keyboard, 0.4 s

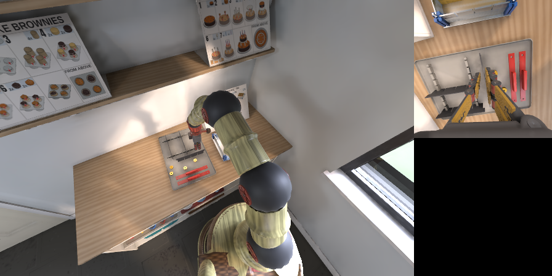R -65 919 554, 1 100 0, 25 0 -97, 13. Base. Camera 1865, 0 83 56, 100 0 0

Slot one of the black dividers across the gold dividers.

> a22 f28 s8 q7
